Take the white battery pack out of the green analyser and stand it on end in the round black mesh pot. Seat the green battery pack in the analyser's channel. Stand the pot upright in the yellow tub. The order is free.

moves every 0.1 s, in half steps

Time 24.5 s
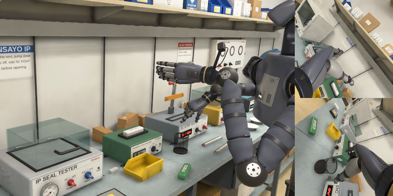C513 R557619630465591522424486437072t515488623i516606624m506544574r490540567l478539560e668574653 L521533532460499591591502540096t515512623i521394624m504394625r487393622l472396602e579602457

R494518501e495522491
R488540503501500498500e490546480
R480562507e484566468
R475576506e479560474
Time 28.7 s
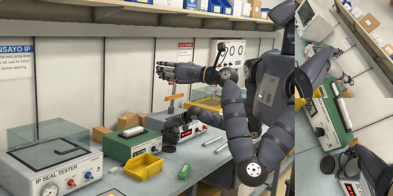C513 R532644636498591542405486527053t516500625i515593626m506544575r490540566l479539560e634621610 L521533532460499591591501540096t515512623i521394624m504394625r487393622l472396602e579602457

Rt499500500i500500501m500500498r500500499l500500498
Rt500506502i501494502m500500497r500500497l501500497
R500488500500496500500t501516500i501484501m500500497
R501466498500490500500t501514500m500500497r500500497l501501497
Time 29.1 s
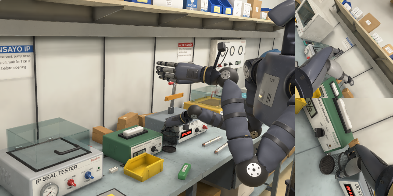C513 R532643636498591542405486526053t515500626i516592627m506544572r490540564l479539557e635621611 L521533532460499591591502540096t515512623i521394624m504394625r487393622l472396602e579602457

R508442493500482500500t500514500i500490500m500500497r500500497
R521420483498472499500m500500497l500500498
R530418465498466499500i500489500m500500497r500500497l500500498
R534432446500464500500m500500497l500500498
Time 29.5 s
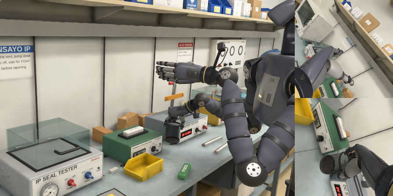C513 R536628632490591540401486507052t515501625i515592626m506544568r490540561l479540555e637618620 L521533533460499592592502540096t515512623i521394624m504394625r487393622l472396602e579602457

R518452431500464500500
R488470420498464499500t500513500i500489501m500500497r500501497l500501498
R461482417498464499500t500514500i500488501m500500497l500501498
R443492416498464499500
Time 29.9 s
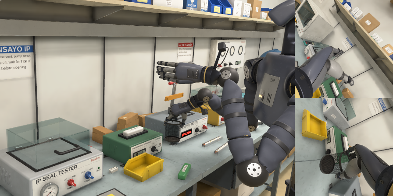C513 R534620615480591536403486480051t515501625i515592626m506544565r490541557l478541552e634617624 L521533532460499591591502540096t515512623i521394624m504394625r487393622l472396602e579602457

R436496419498466499500m500501498r500501499l500501499
R434498422499466502500
R434498422499466502500
R435498420497466500500r500501499
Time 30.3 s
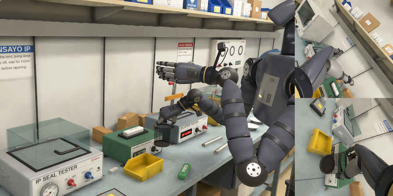C513 R518620595470591529413487453052t515501625i515592626m506545563r490542556l478542551e616617624 L521533532460499591591502540096t515512623i521394624m504394625r487393622l472396602e579602457

R432498420497468500500
R431500419497468500500
R436506419499468502500 L500500500
R447512421499468502500
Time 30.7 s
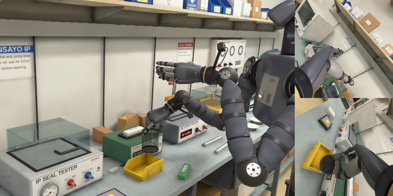C513 R503621577465591521427487433052t515501625i515592626m506545563r490542556l478542551e600616620 L521533532460499591591501540096t515512623i521394624m504394625r487393622l472396602e579602457

R460514434497474500500
R474514452497482500500
R485510471499488502500
R492504484499494502500
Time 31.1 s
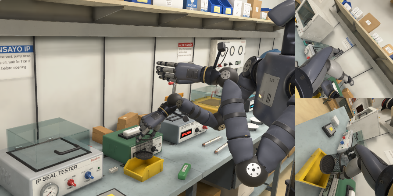C513 R498624568462591516436487424052t515501625i515592626m506545563r490542556l478542551e592614616 L521533532460499591591501540096t515512623i521394624m504394625r487393622l472396602e579602457

R498502493
hold
hold
R505514504
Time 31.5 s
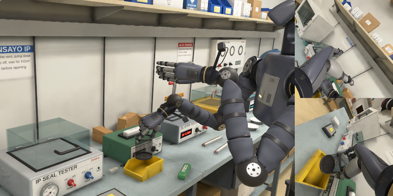C513 R498624567462591515436486424052t515501625i515592626m506545563r490542556l478542551e592614616 L521533532460499591591501540096t515512623i521394624m504394625r487393622l472396602e579602457

R508532506
R508548506
R503556502
R502556501
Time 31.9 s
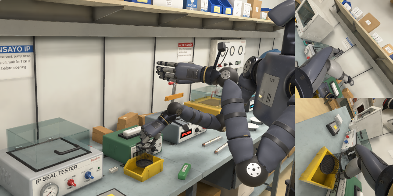C513 R499635568462591515436486424052t515501625i515592626m506545563r490542556l478542551e597616617 L521533533460499591591502540096t515512623i521394624m504394625r487393622l472396602e579602457

R500548500e516508492
R501538498e513508493
R500524500e508504496
R500514500e504502498
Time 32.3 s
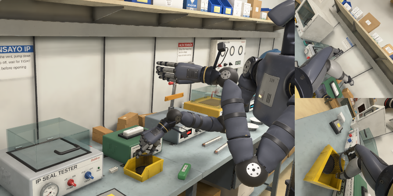C513 R499643568462591515436486424052t515501625i515592626m506545563r490542556l478542551e600617615 L521533532460499591591502540096t515512623i521394624m504394625r487393622l472396602e579602457

R500508500e503500500
Re501500498
hold
hold
Rt500507501i501494501
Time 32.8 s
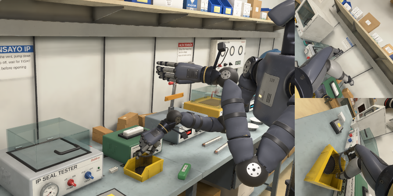C513 R499643568462591515436486424052t515501625i515592626m506545563r490542556l478542551e600617615 L521533532460499591591502540096t515512623i521394624m504394625r487393622l472396602e579602457

Rt501500500i500499500
Rt500498500i500501500
Rt500497500i500503500
Rt500497500i500504500
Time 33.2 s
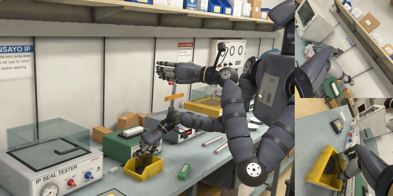C513 R499643568462591515436486424056t515499625i515594626m506545563r490542556l478542551e600617615 L521533532460499591591502540096t515512623i521394624m504394625r487393622l472396602e579602457

Rt500497500
Rt500497500i500503500m500499505r500498503l500500502
Rt500497500i500503500m500498507r500498506l501498505
R500490500t500496499i500504499m500498508r500499505l500499503
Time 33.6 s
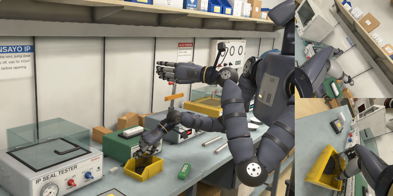C513 R499643568462591515436486424062t515494625i515599626m506543568r490540560l478541554e600617615 L521533532460499591591502540096t515512623i521394624m504394625r487393622l472396602e579602457

R500470500m500500506r500500503l501498505
R501448508497504500500t500508500i500494500m500501505r500500505l501499505
R503436525491514498500t500513500i500491499l501499504
R502444540487522497500t500513500i500493499
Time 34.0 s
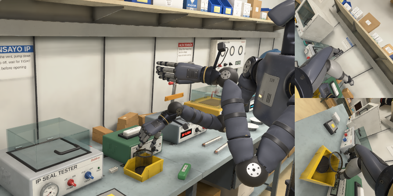C513 R499632572463592513431483430050t515503625i515590627m506544574r490540565l479539559e599616616 L521533532460499592591502540096t515512623i521394624m504394625r487393622l472396602e579602457

R502464550484528495500t500510500
R501478554482530497500t500511500i500493499
R501482554482530497500t500505500i500489500
R501484554482530497500t500503500
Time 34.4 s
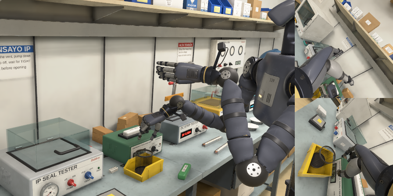C513 R499627583469595508417477450035t515513625i515581625m506544574r490540566l479539559e602617617 L521533533460499592592502540096t515512623i521394624m504394625r487393622l472396602e579602457

R503484552482532497500t500502500
R503482552482532497500e511508486
R501482554482530497500t500498500e508508486
R501484554484530495500t500503500i500495500m500500499
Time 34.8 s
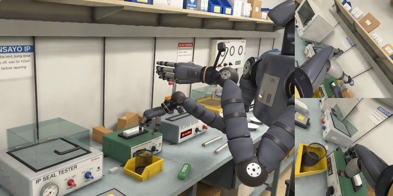C513 R500623595473596502407474475033t515513625i515579626m506544574r490540566l479539559e605619615 L521533532460499592591502540096t515512623i521394624m504394625r487393622l472396602e579602457

R503484552484530495500t500502500i500499500m500499500
R501482554482530497500t500506499i500495499
R503484555482532497500t500501500i500502500m500500501
R504484554482532497500
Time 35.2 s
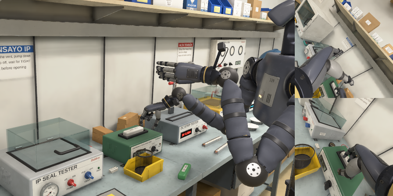C513 R501619607475597494403475501028t515517624i515576625m506543574r490540566l479539559e605619614 L521533533460499592591502540096t515512623i521394624m504394625r487393622l472396602e579602457

R503482552482530497500t500498500
R501484551482530497500
R500488553482530497500
R498490552484530495500
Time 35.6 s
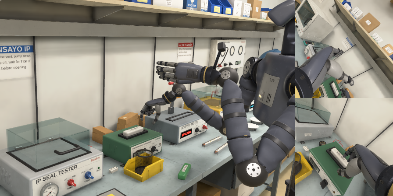C513 R501616617475596487405479524030t515515624i515578626m506544575r490540566l479539559e603619612 L521533532460499591591502540096t515512623i521394624m504394625r487393622l472396602e579602457

R496490548484530495500
R492494544482530497500
R488500541484532498500
R486504537485530496500
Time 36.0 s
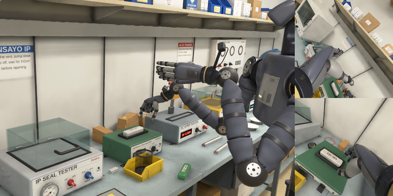C513 R499615628474594479415487551030t515515624i515578626m506544575r490540566l479539559e598618610 L521533533460499591591502540096t515512623i521394624m504394625r487393622l472396602e579602457

R483508532485528496500
R482510524487522497500
R485510513491516498500e487494497
R490506507496510499500e496496509
